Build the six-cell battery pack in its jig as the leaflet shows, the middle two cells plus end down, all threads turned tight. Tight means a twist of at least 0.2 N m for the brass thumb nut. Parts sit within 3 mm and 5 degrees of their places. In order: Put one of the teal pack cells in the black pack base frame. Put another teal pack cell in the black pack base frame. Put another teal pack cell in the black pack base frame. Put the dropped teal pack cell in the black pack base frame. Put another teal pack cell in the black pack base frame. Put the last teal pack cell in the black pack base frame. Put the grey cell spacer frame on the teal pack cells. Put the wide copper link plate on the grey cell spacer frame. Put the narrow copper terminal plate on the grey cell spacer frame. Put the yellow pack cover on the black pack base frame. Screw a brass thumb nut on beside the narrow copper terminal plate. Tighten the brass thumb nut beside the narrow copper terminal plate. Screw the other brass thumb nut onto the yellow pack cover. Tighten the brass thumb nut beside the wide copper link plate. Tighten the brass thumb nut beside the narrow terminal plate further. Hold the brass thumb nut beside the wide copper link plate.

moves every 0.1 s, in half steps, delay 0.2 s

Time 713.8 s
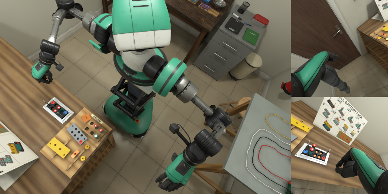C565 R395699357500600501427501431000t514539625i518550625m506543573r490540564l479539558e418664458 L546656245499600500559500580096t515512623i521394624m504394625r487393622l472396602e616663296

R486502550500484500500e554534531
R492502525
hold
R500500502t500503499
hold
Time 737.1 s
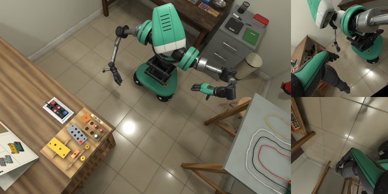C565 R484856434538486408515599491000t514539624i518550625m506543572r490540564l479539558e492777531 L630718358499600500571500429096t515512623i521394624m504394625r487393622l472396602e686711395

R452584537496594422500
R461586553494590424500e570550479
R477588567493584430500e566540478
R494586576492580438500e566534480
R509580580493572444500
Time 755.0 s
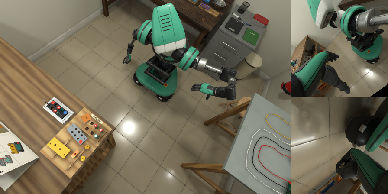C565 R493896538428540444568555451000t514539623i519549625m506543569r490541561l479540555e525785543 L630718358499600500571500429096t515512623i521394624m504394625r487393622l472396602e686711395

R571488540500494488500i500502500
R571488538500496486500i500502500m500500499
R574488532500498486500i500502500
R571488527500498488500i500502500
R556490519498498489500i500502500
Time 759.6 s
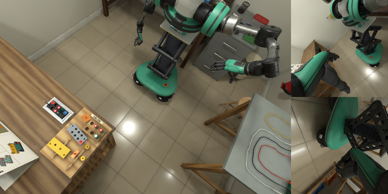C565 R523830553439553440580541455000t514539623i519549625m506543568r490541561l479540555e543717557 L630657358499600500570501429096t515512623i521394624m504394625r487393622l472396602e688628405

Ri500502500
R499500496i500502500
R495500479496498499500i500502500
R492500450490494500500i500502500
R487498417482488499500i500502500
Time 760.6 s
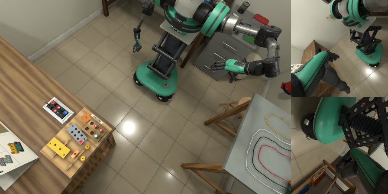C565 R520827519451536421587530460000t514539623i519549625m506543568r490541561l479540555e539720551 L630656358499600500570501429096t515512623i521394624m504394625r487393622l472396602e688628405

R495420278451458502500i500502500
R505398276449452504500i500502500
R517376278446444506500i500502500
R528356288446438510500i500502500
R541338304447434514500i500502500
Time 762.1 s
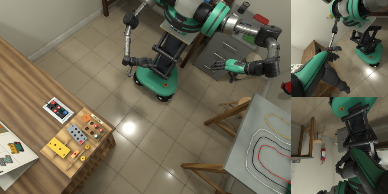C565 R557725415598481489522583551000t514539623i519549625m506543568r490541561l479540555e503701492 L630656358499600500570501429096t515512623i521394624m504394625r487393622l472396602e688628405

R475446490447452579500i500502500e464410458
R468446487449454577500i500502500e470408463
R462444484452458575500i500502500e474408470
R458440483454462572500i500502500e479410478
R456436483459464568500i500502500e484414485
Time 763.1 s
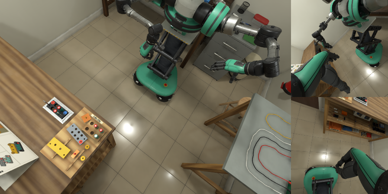C565 R539700410539590517418543461000t514539623i519549625m506543568r490541561l479540555e491661479 L630656358499600500570501429096t515512623i521394624m504394625r487393622l472396602e688628405

R483450495480486535500i500502500e499454504
R486458496485488530500i500502500
R490466496488492522500i500502500
R494474499492494515500i500502500
R496486501496496510500i500502500
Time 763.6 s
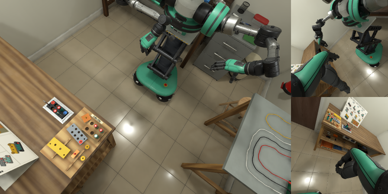C565 R532686407504600502417504445000t514539623i519549625m506543568r490541561l479540555e491647480 L630656358499600500570501429096t515512623i521394624m504394625r487393622l472396602e688628405

R498494500i500502500
Ri500502500
R500500500i500502500
Ri500502500
Ri500502500
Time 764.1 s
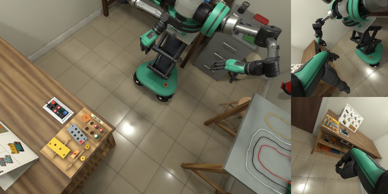C565 R531684407500600500418500443000t514539623i519549625m506543568r490541561l479540555e491645480 L630656358499600500570501429096t515512623i521394624m504394625r487393622l472396602e688628405

Ri500502500 B501500500
Ri500502500 B504500500
Ri500502500 B507501500
Ri500502500 L498500498500500498500 B510501499
Ri500502500 B513501499
Ri500502500 B516501500
Ri500502500 B519501500
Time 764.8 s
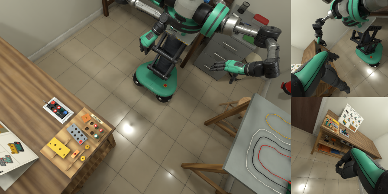C565 R530684405500600500418500443000t514539623i519549625m506543568r490541561l479540555e490645478 L628656356499600500570500429096t515512623i521394624m504394625r487393622l472396602e687628403

Ri500502500 B522501499
Rt500503499i500502500 B524502499
Ri500502500 B527502499
Ri500502500 B529502498
Ri500502500 B532502498
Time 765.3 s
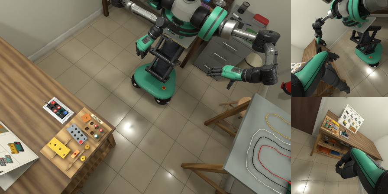C565 R524684396500600500417500443000t514539623i519549625m506543568r490541561l479540555e484645470 L623656347500600500570500429096t515512623i521394624m504394625r487393622l472396602e681628394

Ri500502500 B534502499
Ri500502500 B536502499
Ri500502500 B537503498
Ri500502500 B539503498
Ri500502500 B540503499
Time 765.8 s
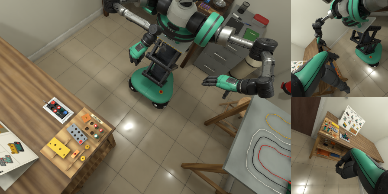C565 R515684382500600500417500444000t514539623i519549625m506543568r490541561l479540555e475645456 L613656333500600500570500428096t515512623i521394624m504394625r487393622l472396602e671628379

Ri500502500 B542503499
Ri500502500 B543503498
Ri500502500 B544503498
Ri500502500 B545503498
Ri500502500 B545503498
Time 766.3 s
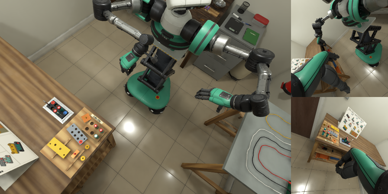C565 R502684362500600500417500444000t514539623i519549625m506543568r490541561l479540555e461645435 L600656312500600500569500428096t515512623i521394624m504394625r487393622l472396602e657628356

Ri500502500 B545503498
Ri500502500 B545503498
Ri500502500 B546503498
Ri500502500 B545503498
Ri500502500 B545503498
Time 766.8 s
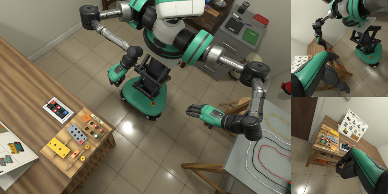C565 R490684345500600500416500445000t514539623i519549625m506543568r490541561l479540555e451645419 L587656294500600500569500427096t515512623i521394624m504394625r487393622l472396602e646628340

Ri500502500 B544503498
Ri500502500 B543503498
Ri500502500 B542503499
Ri500502500 B541503499
Ri500502500 B539503498
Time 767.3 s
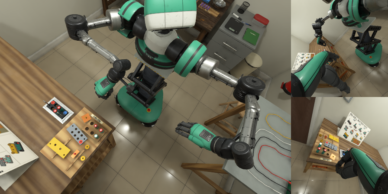C565 R475684324500600500416500446000t514539623i519549625m506543568r490541561l479540555e436645397 L572656272500600500568500427096t515512623i521394624m504394625r487393622l472396602e630628316

Rt501504499i500502500 B537503498
Ri500502500 B536502499
Ri500502500 B534502499
Ri500502500 B532502498
Ri500502500 B529502498
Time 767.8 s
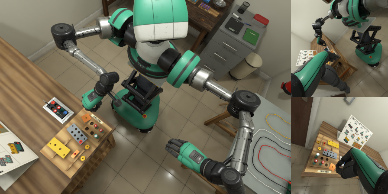C565 R464684308500600500416500446000t514539623i519549625m506543568r490541561l479540555e425645381 L561656256500600500568500427096t515512623i521394624m504394625r487393622l472396602e619628299

Ri500502500 B527502499
Ri500502500 B524502499
Ri500502500 B522502499
Ri500502500 B519501499
Ri500502500 B516501500
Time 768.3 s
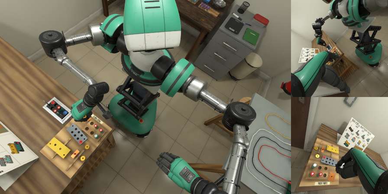C565 R455684296500600500415500447000t514539623i519549625m506543568r490541561l479540555e418645370 L552656243500600500567500426096t515512623i521394624m504394625r487393622l472396602e611628287

Ri500502500 B513501500
Ri500502500 B510501500
Ri500502500 B507500499
Ri500502500 B504500500
Ri500502500
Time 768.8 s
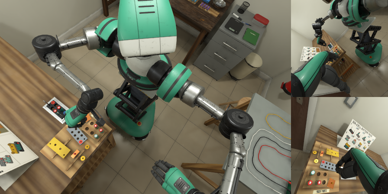C565 R452684290500600500415500447000t514539623i519549625m506543568r490541561l479540555e414645366 L548656238500600500567500426096t515512623i521394624m504394625r487393622l472396602e608628282

Ri500502500
Ri500502500
Ri500502500
Ri500502500
Rt500503499i500502500
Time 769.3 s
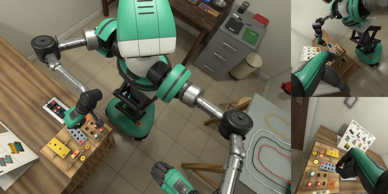C565 R451684290500600500415500447000t514539623i519549625m506543568r490541561l479540555e414645365 L548656237500600500567500426096t515512623i521394624m504394625r487393622l472396602e607628282

Ri500502500
Ri500502500
Ri500502500
Ri500502500
Ri500502500
R509506497500502500500t501499499i500505500m500500501r500500501e505494493
R518516491500504500500t501491500i499514502m500500504r500500502l500500502e513482484
R533530483500508500500t500484500i498522502m500500506e525470470
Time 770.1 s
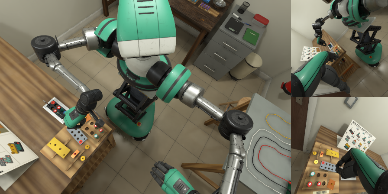C565 R451684290500600500415500447000t513539623i519549625m506543568r490541561l479540555e414645365 L547656237500600500567500426096t515512623i521394624m504394625r487393622l472396602e607628282

R546544479500510500500t500485501i498522502r500500502e535466459
R550558476500512500500t500491500i497515499r500500502l500500502e542478450
R546572477502512500500t500498500i498503498e541506448
R535578483500510500500t501501500i499498498r500500502
R522578491500508500500l500499501
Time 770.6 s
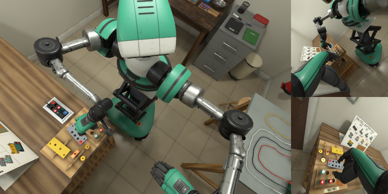C565 R462698284500600501411500455020t514523624i516572627m506543574r490541564l478540558e423640353 L548656237500600500567500426096t515512623i521394624m504394625r487393622l472396602e607628282

R511562496500506500500r500499501
R504544499t500501500i499500500
R500524500r500499501l501499501
hold
Rt500501500
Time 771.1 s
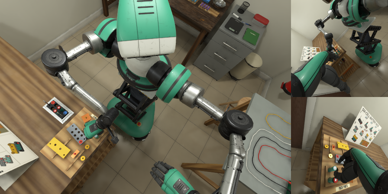C565 R465712283500600501409500459017t515524624i515570626m506543574r490540566l478539559e426646349 L547656237500600500567500426096t515512623i521394624m504394625r487393622l472396602e607628282

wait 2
Rt500501501
R500504500
R502518502500502498500
R502530502
R502530502
R500522500
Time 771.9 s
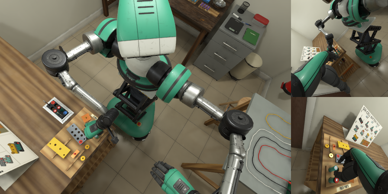C565 R466715283500600501408501460016t515526625i515570626m506543574r490540566l479539560e426649348 L548656237500600500567500426096t515512623i521394624m504394625r487393622l472396602e607628282

R500510500
hold
hold
Rt500505500i500497500
Rt500506500i500496500
hold
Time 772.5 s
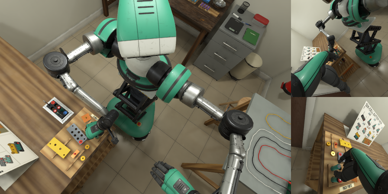C565 R466719283500600501409501460015t515526625i515570626m506543574r490540566l479539560e427650348 L548656237500600500567500426096t515512623i521394624m504394625r487393622l472396602e607628282

Rt500505500i500496500
Rt500505500i500496500
Rt500505500i500496500
Rt500506500
Rt501504499i501496499r500500499l500500499
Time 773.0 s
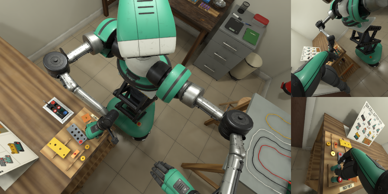C565 R466719283500600501409501460005t515534625i515565626m506543574r490540566l479539560e427650348 L547656237500600500567500426096t515512623i521394624m504394625r487393622l472396602e607628282

Rt501508497i501491497m500500498r500500498l500500498
Rt501511495i502487495m500500497r500500497l501500497
R500494500i502488496m500500497r500500497
R500478500t501512496i502488497m500500497r500500497l501501497
R500454502m500500497r500500497
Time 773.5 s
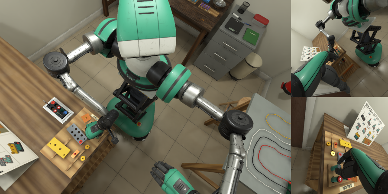C565 R466719283500600501409501460003t515535624i515563625m506544572r491540564l479539558e427650348 L547656237500600500567500426096t515512623i521394624m504394625r487393622l472396602e607628282

R500426502m500500497r500500497l500500497
R493408507
R477400517m500500497r499500497l500500498e485436532
R456412532e472434550
R436436548e456452574
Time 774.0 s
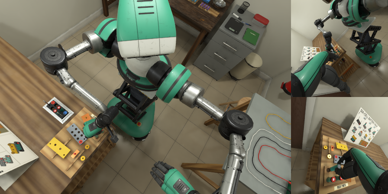C565 R465702284500600501409501460003t515535624i516563626m506544568r491540560l479539554e425640352 L548656237500600500567500426096t515512623i521394624m504394625r487393622l472396602e607628282

R420464560i501488496m500500497r500501498l500501498e446480587
R412488567
R410500567
R408502566m500501499r500502499l500501499
R410506567500502502500
